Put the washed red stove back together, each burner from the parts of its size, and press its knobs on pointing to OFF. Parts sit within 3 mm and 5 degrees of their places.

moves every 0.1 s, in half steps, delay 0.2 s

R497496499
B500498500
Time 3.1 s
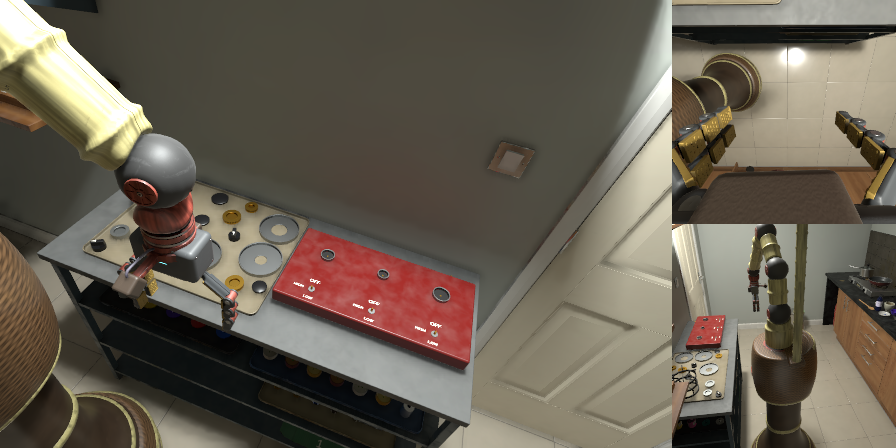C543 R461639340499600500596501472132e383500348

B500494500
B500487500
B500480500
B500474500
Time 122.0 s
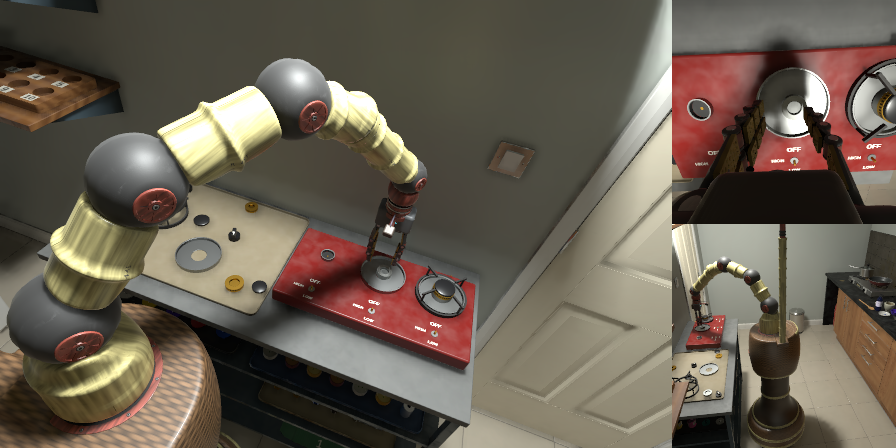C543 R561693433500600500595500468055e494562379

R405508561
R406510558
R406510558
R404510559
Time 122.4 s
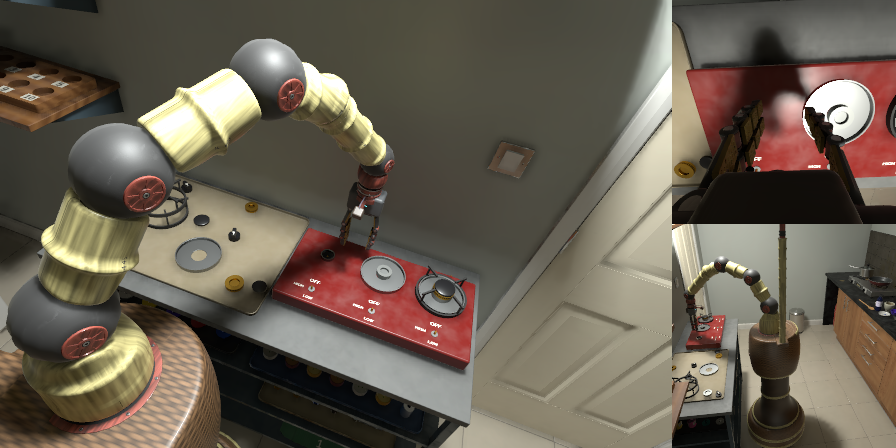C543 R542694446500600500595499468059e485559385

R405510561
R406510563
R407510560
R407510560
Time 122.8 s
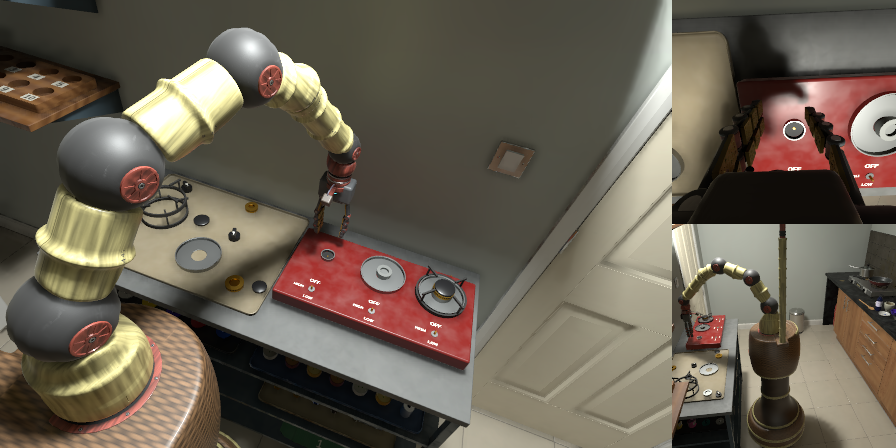C543 R523697458501600500595499468059e476559392

R407510560
R407510560
R407510560
R407510560
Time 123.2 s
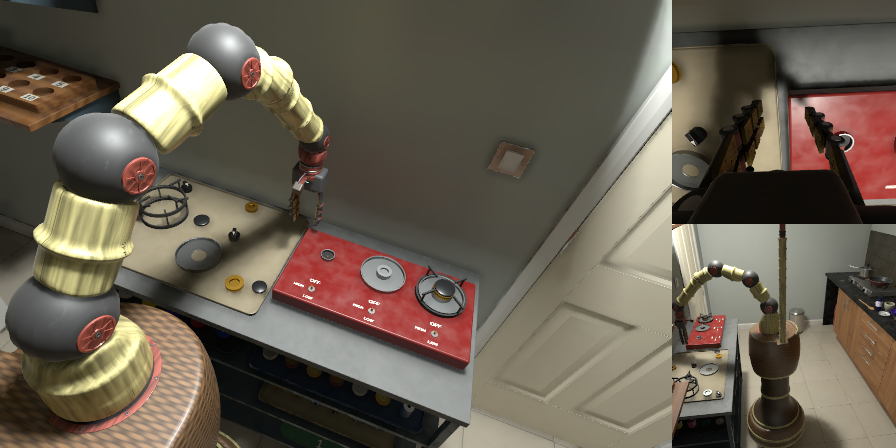C543 R507699470501600499595499468059e467561400

R406512558
R407510560
R409512559
R409514559
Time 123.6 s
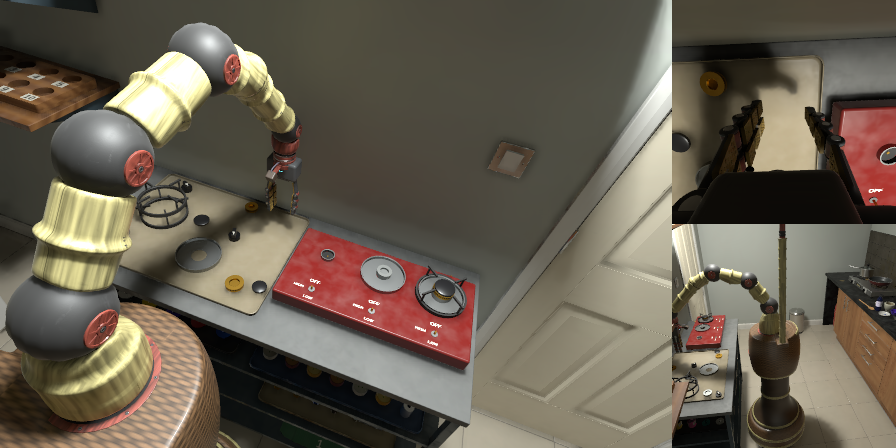C543 R486703484501600499595499468059e458565407

R413518555
R422518550
R442520536
R466520522
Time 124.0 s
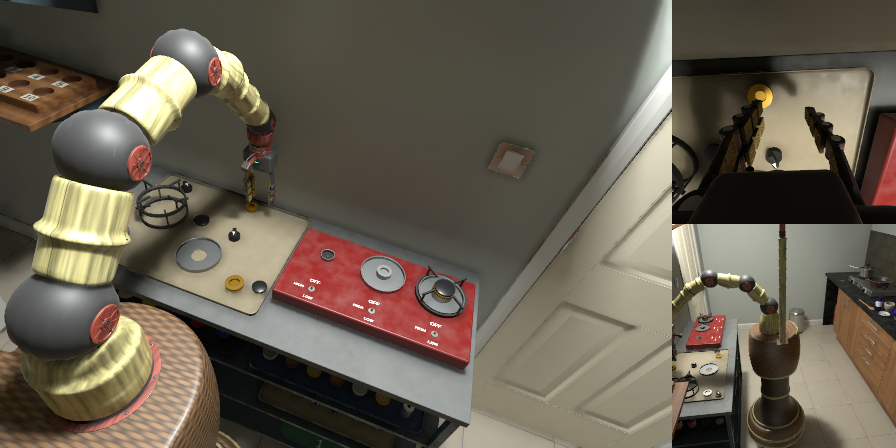C543 R467707496501600499595499468059e449570415

R486516507
hold
R501498497
hold
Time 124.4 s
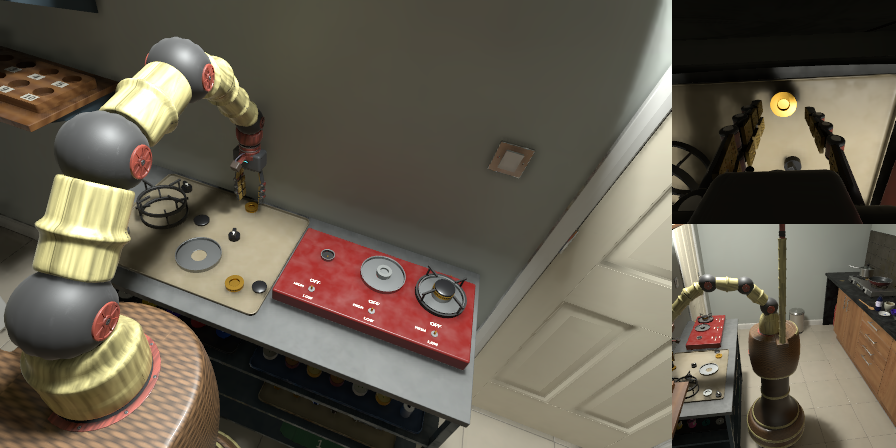C543 R461711501501600499595499468059e444575419

R501498497501500502500
hold
hold
R502508499
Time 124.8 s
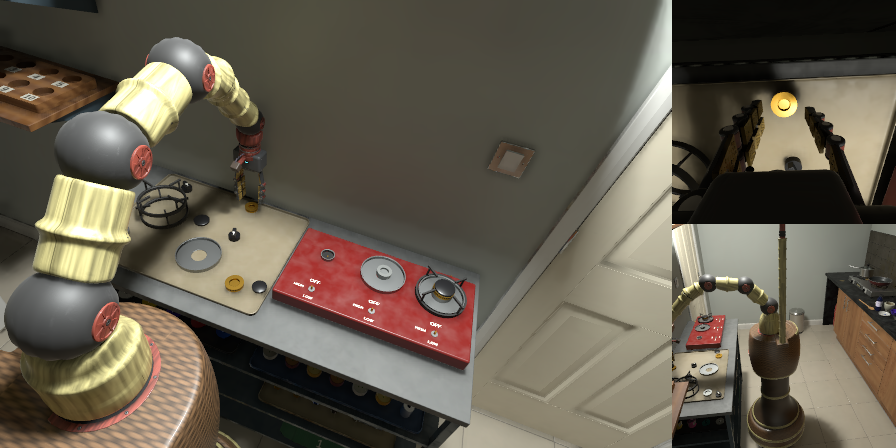C543 R461711501500600500595500468059e444576419

R502522499
R502534499
R502536499
R501530497
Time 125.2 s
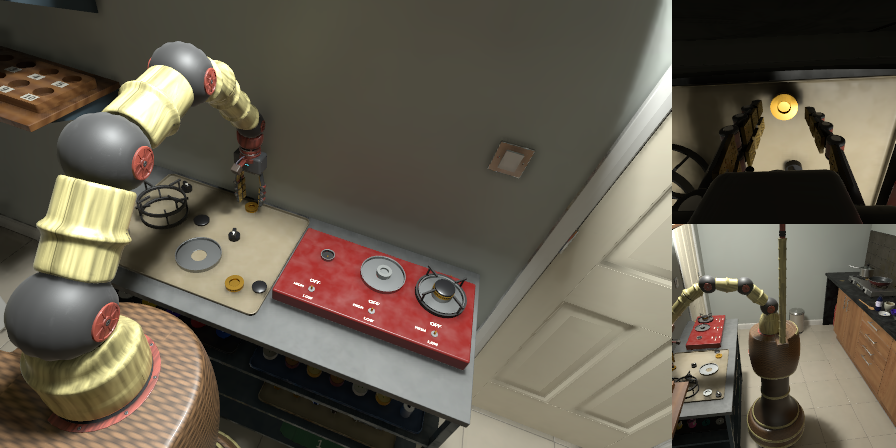C543 R461714501500600500595500468059e445577420

R502520495502500499474
R501506497
R501500497
hold
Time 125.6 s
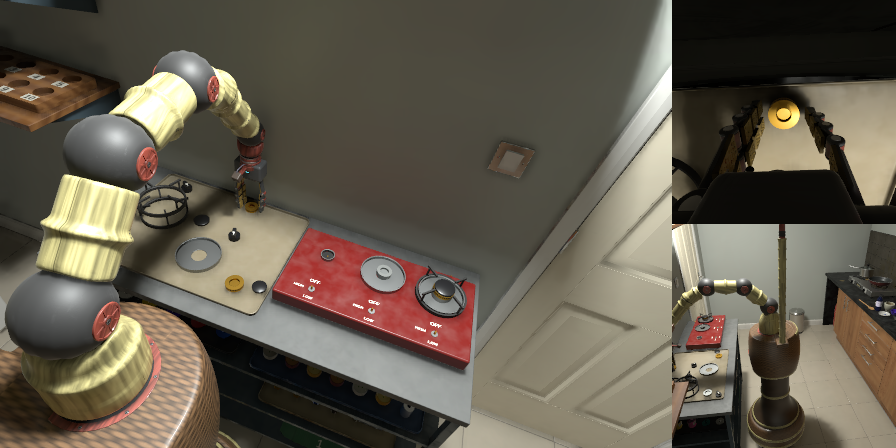C543 R461720501500600500595500468059e445582422

hold
hold
hold
hold
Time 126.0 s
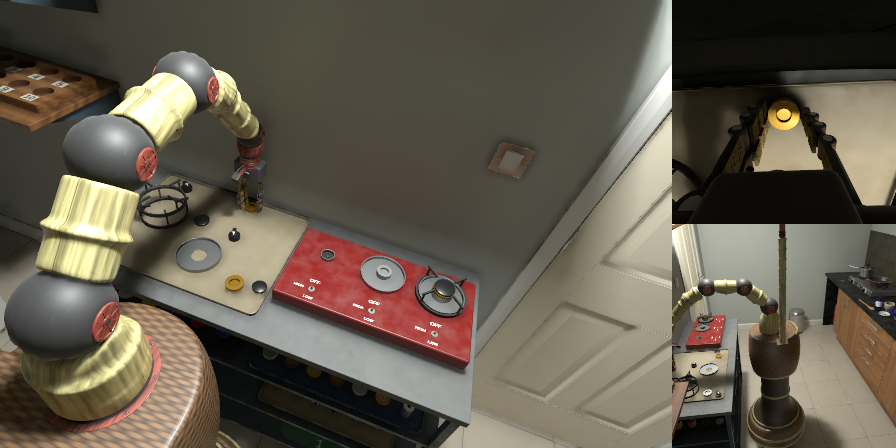C543 R461721501500600500595500468043e445582422

hold
hold
hold
R503496496
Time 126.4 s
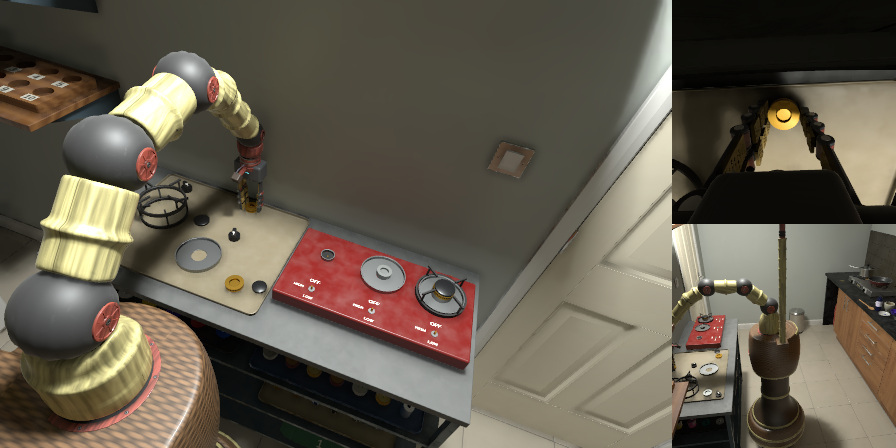C543 R461721501500600500595500468042e445582422

R504496496
hold
hold
hold
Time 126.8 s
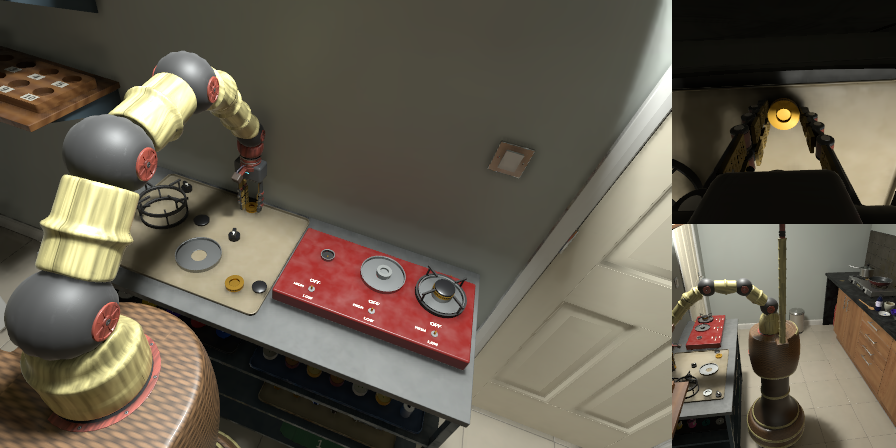C543 R461721501500600500595500468042e445582422

R501478497
R506456495
R525434483
R548428462
R574436447
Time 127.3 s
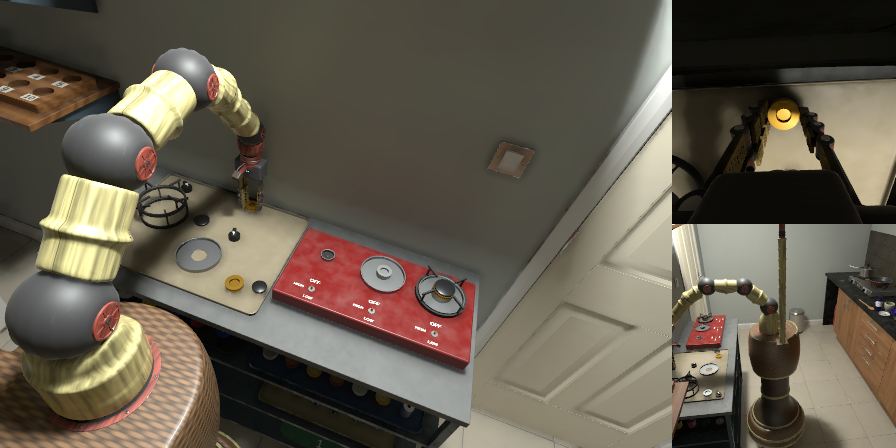C543 R462717501500600501595500468042e445579420

R588450440498500501500
R596466433
R598474433
R597478431
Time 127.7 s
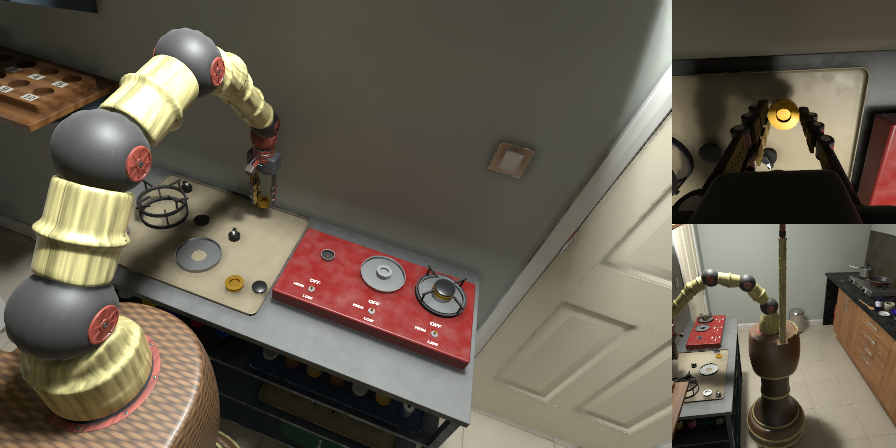C543 R475705492500600501595500468042e452568412

R597480431
R597482431
R600482432
R597482431
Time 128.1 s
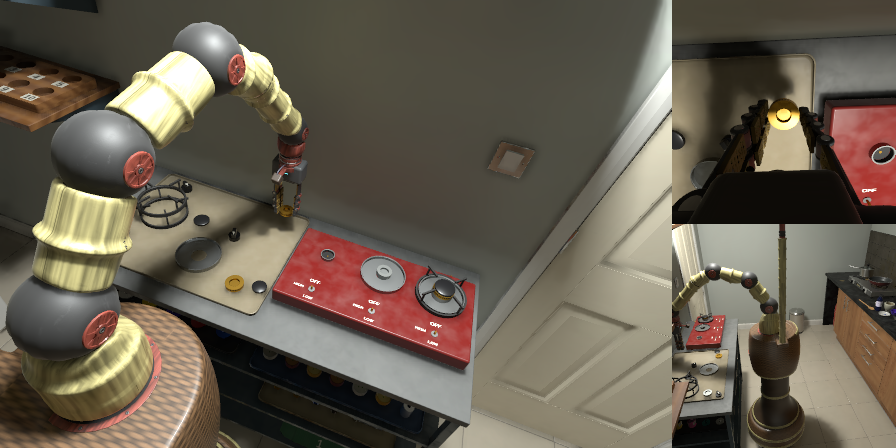C543 R494701478499600500595501468042e462563404

R597482431
R597482431
R597482431
R595482432
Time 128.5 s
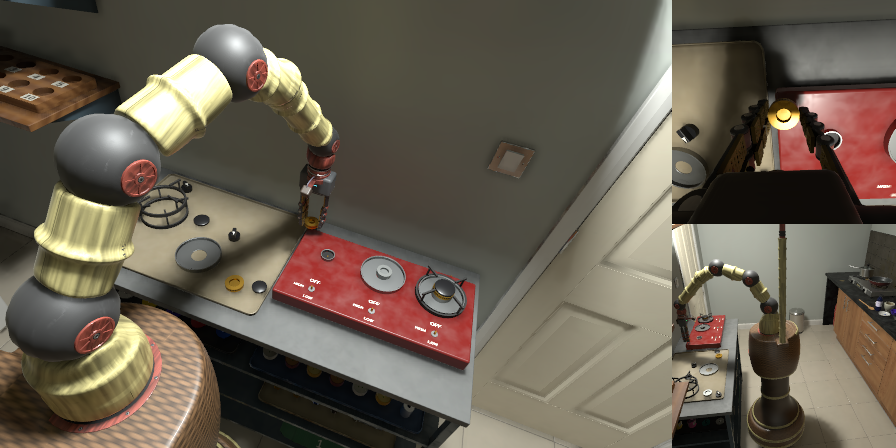C543 R514698465499600501595501468042e471560396

R595482432
R595482432
R595482432
R594484433
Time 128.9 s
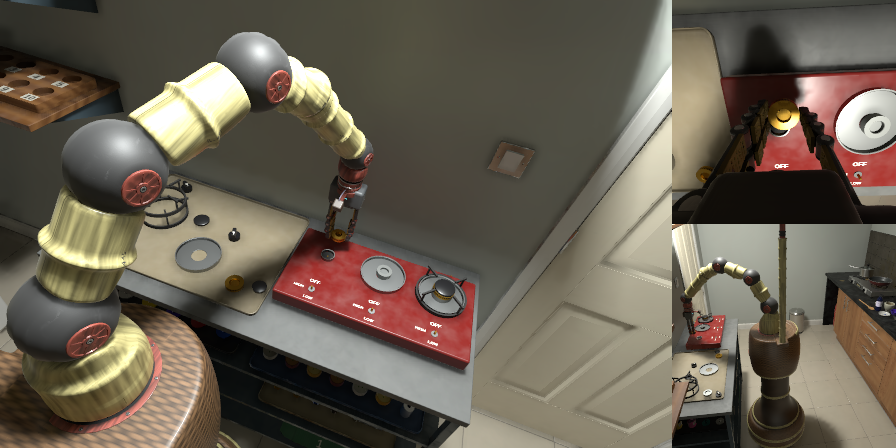C543 R535696451499600500595501468042e481559389

R594486433
R587490438
R578498445
R551510463
